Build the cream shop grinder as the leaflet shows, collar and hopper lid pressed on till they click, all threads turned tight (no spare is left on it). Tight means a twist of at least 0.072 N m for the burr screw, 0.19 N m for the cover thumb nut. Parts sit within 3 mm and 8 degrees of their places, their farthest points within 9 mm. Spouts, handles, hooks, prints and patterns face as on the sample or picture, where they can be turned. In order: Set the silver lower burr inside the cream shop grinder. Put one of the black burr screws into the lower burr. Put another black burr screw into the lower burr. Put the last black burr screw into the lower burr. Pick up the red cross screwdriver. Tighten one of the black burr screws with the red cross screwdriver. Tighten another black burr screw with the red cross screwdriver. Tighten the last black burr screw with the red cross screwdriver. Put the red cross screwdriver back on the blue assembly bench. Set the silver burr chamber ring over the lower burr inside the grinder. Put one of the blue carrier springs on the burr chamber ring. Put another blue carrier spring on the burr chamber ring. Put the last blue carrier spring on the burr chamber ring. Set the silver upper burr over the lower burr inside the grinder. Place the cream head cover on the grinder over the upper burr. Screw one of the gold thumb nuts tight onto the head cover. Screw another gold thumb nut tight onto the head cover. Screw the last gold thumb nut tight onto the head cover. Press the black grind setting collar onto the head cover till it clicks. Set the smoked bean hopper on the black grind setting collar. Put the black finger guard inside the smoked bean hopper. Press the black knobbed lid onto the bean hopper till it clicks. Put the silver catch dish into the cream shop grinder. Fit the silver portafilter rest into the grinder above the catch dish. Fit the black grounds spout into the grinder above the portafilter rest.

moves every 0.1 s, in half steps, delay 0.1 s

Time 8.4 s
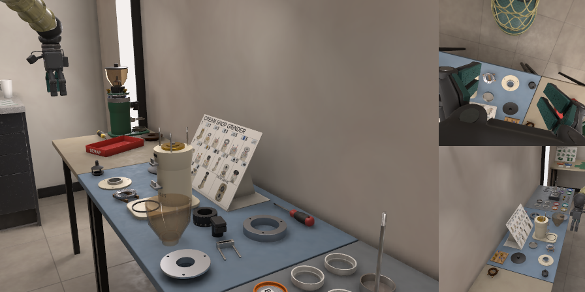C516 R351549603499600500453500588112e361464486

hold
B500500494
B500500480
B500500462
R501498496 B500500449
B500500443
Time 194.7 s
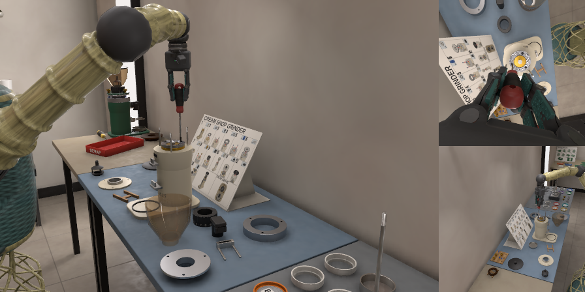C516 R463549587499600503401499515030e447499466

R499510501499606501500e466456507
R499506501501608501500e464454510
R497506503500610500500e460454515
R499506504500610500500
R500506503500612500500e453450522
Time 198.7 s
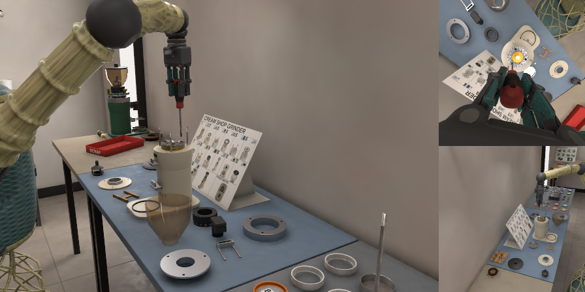C516 R463546587501600502416499555030e442492467

R499498501500392500500
R500498500500392500500e531542504
R499496501500392500500
R500498503499394501500e529540507
R500498503500396500500
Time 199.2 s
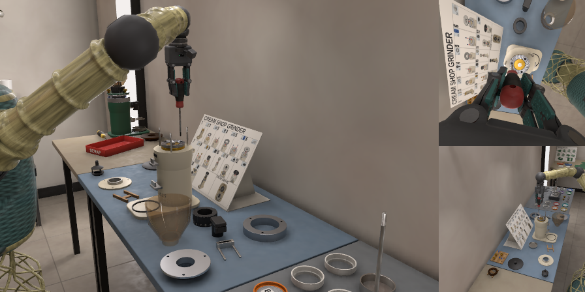C516 R463545587498600502415499448030e451503467

R500498503500396500500e523536510
R499496499500400500500
R500500500500422500500e516526509
R499500501500448500500
R499500501500476500500
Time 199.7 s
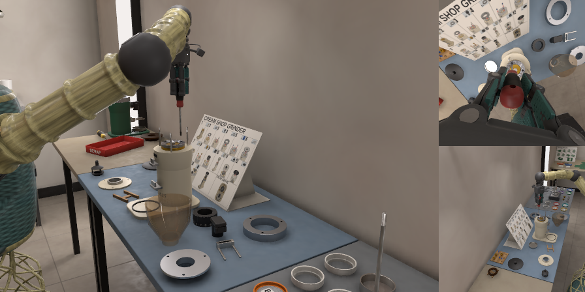C516 R463545587497600500485499401030e457513470

R499498501500494500500
hold
hold
R500502500500516500500
R497504500500534500500
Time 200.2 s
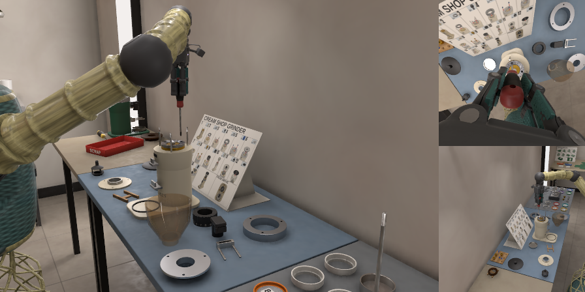C516 R463545587496600500489499401030e457513470

R497510500500556500500e494490492
R499516499500572500500e492488490
R500518500500562500500e492490490
R500516500500542500500
R499512501500530500500
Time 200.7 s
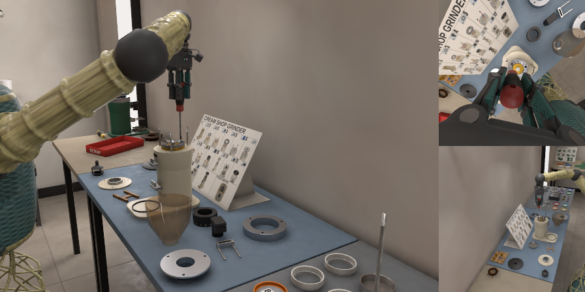C516 R463549587497600501441499419030e455510468

R497508500500526500500
R497504500500538500500
R497504500500554503500e491486495
R499502501500574503500
R499502501499590501500e480470498
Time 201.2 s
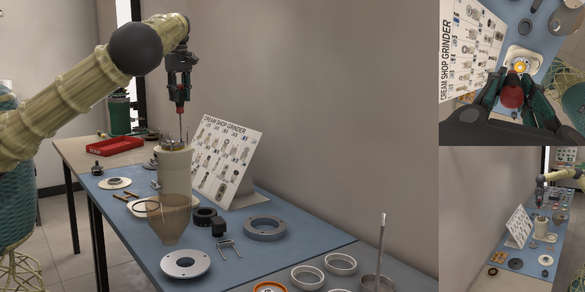C516 R463550587498600502413500450030e453507467

R497502500499600501500
R497502500499606501500e473462500
R497502500499606501500
R499502501499606501500e466456507
R499502501499608501500e467456510
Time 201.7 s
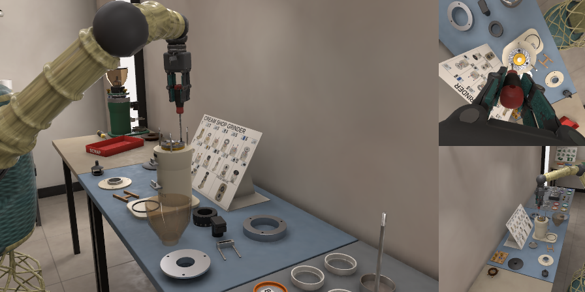C516 R463550587501600502411500545030e446496466

R499502501500608500500
R497502503500608500500e460452515
R497502503500608500500
R500502503500608500500e456454522
R500502503500610500500
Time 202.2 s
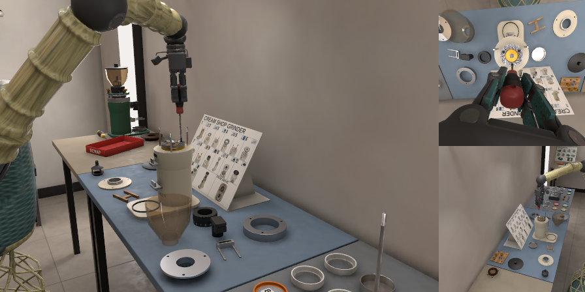C516 R462550587502600500483500599030e434483470

R501502501500614500500e448450531
R501502501499612499500e446452532
R501502501499614499500
R500502500499612499500e437450543
R499502501499610499500e438456544
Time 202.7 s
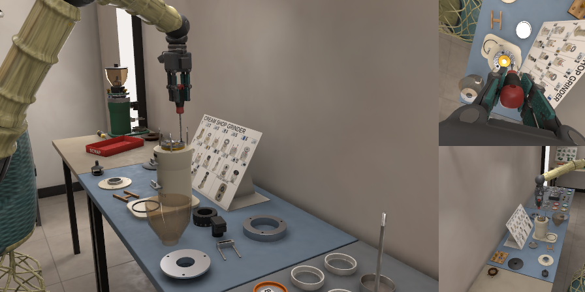C516 R463550587500600498585501552030e420470478

R500502500497608500500e437458548
R500502500497588500500
R499502501496562499500e461476534
R497502500497534497500
hold
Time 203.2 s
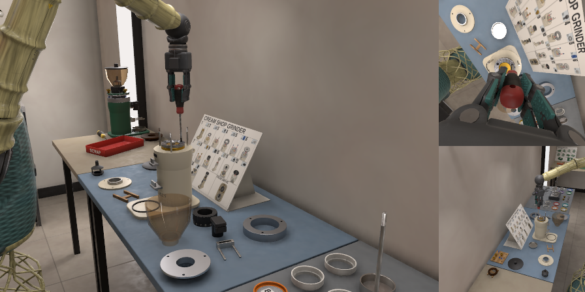C516 R462550588499600497597500475030e405460489

R501502499499502501500
hold
hold
R497500500
R499496499
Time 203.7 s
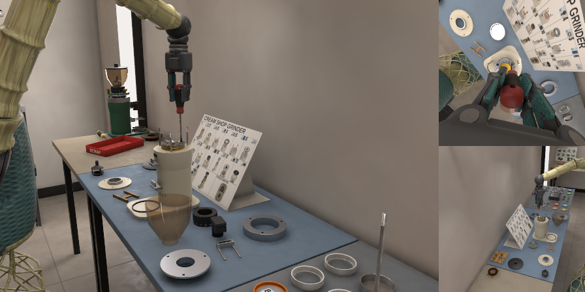C516 R463550587498600498596501471030e404459489

R500490500497492500500
R500484500497480500500
R499486501499456499500e524514479
R499490501500426500500e546526461
R501494499501404501500e557536455
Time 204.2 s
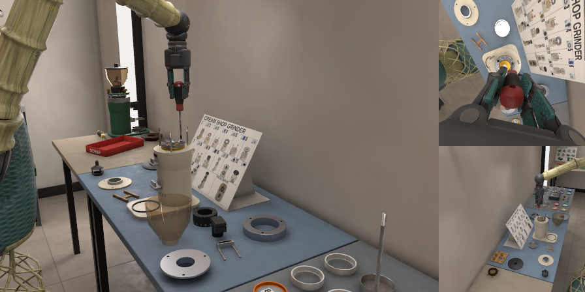C516 R462548587500600496600500497030e406461487

R500496500501392501500e563542455
R497498500500388500500e563548457
R497498500500388500500
R500498500499388501500e559550465
R500496500499386501500
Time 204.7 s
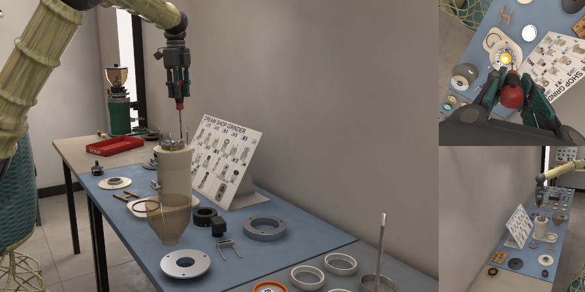C516 R462547587502600498553500585030e422472476

R500498500500388503500e554552473
R497498500501388501500e553554475
R499498499500388500500e549552479
R500498500500392500500
R499498501500394500500e539546490
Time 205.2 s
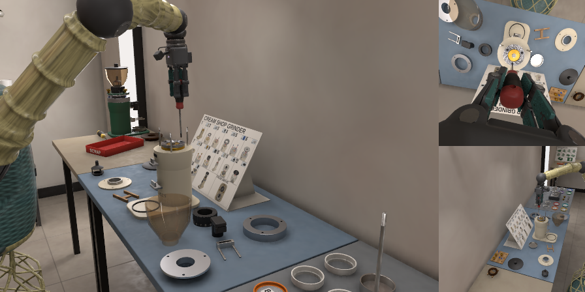C516 R462546587502600501459500591030e437486468

R499498501500392500500
R501498499499394501500e537546495
R500498500499392501500
R500498503500392500500e531544501
R499496501500394500500
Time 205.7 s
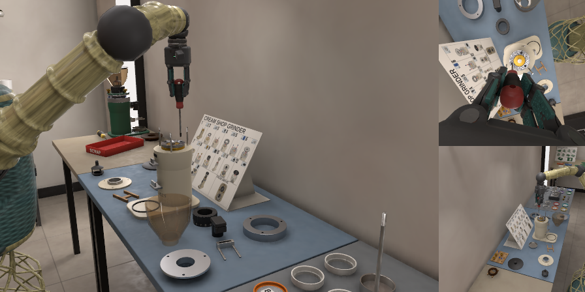C516 R463545587499600502400499501030e447499467

R500498500500394500500e527540506
R501498501500394500500
R500498503500396500500e526536510
R499496501500396500500
R499498501500400500500e522534512
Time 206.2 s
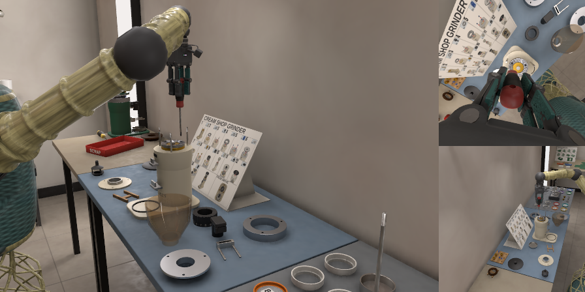C516 R463545587497600501447499415030e455509468

R499498501499422501500
R500500500499450501500e502504504
R499500501500476500500
R497498500501492499500
hold
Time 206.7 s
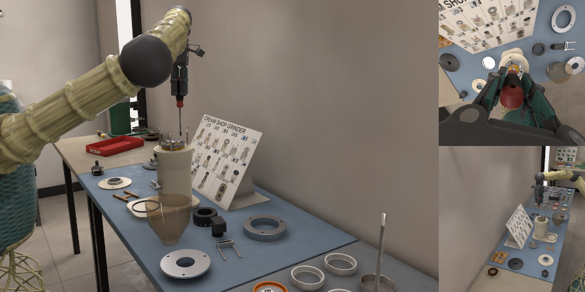C516 R463544587496600499497499400030e457514470

hold
R499504501
R499512501
R501520501
R501522501
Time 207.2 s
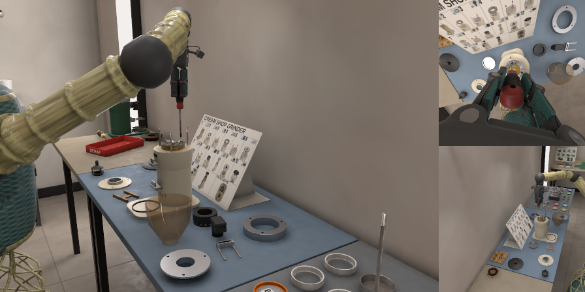C516 R463547587497600500497500400030e458514470

R499518501499506501500
R499512501500516500500
R499506501500528500500
R499504499500542500500
R499502499500562500500e491486492
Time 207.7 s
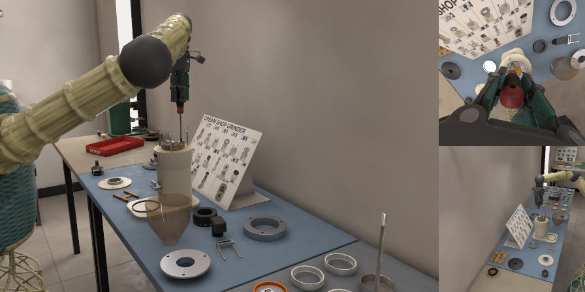C516 R463550587497600500480499402030e457514469

R500502500499580501500
R499502501499594501500e481470494
R497502500500602500500
R497502500500606500500e474462493
R500502500499604501500
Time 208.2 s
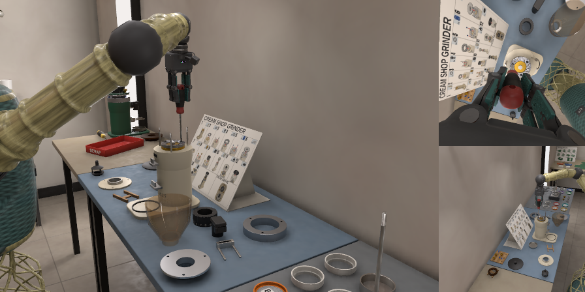C516 R463550587498600503419500442030e453506467

R499502501499604501500e473462500
R497502500499606501500
R497502500499606501500e469458504
R497502503499606501500
R497502503499604501500e465456512
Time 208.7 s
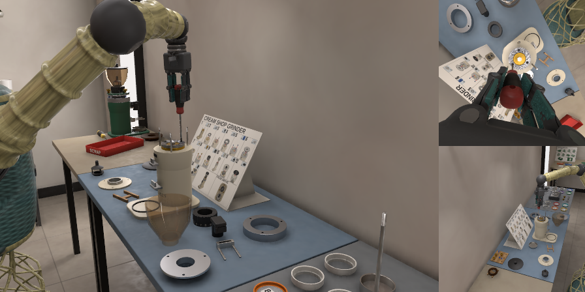C516 R463550587501600503412500548030e444495466

R497502503500604500500
R499502501501606501500e461454516
R500502503501610501500e458454519
R499502504500610500500e454452523
R499502504500610500500
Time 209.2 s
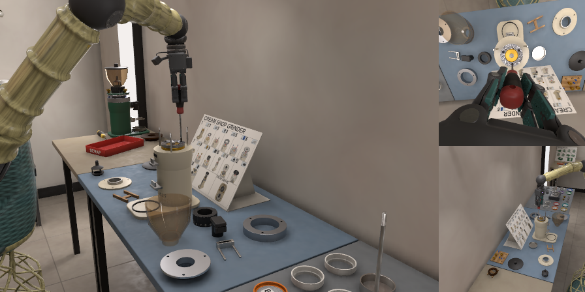C516 R463550587502600500496500600030e433482470

R500502503501612499500e446450532
R500502503500610497500
R501502501499610499500e442454540
R501502501499612499500
R500502500499608499500e436456547
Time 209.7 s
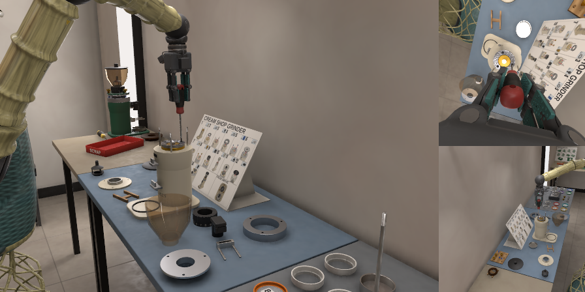C516 R463550588500600497586501552030e418468479

R500502500497606497500e437460548
R499502501497588497500
R499502501499562499500
R500502500499534499500e478490521
R500502500497514500500
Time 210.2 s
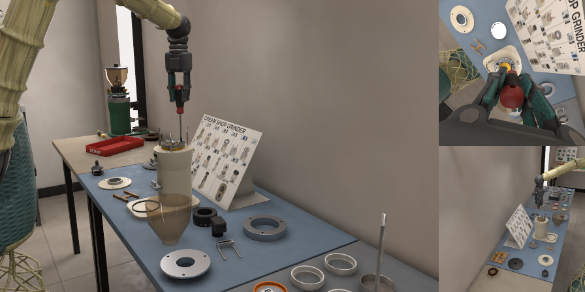C516 R463550588498600497596501474030e403459491

hold
hold
hold
R500498500
R500494500499496499500
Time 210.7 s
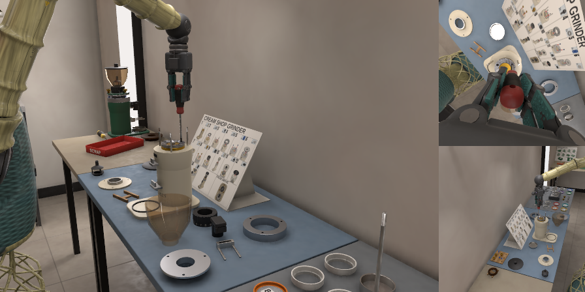C516 R463550588498600497595501470030e402459492

R500488500499490499500
R499484499499480499500
R499486501500454500500e529514475
R499490501500426500500e548524462
R501496499499408501500e556532456
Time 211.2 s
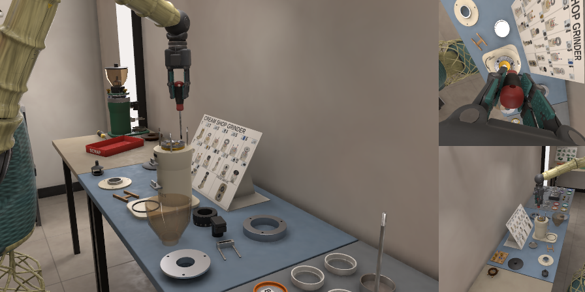C516 R463547588500600496600500497030e405460489

R499496499500398503500
R499496501501394501500e562542456
R499496501500394500500e560546457
R499498499500394500500
R497498500500394500500e554548468
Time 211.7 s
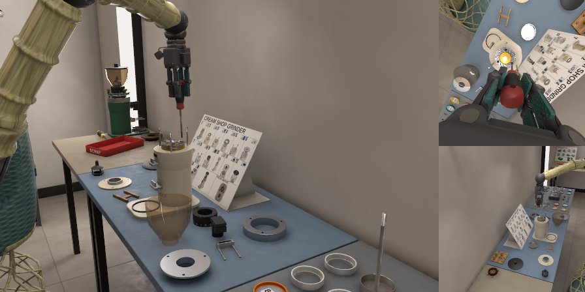C516 R463547587502600498557501582030e421470477

R499496501500394500500
R500496500499394501500e553550475
R500496500499392501500
R500498500500392500500e547550481
R499496499500394500500
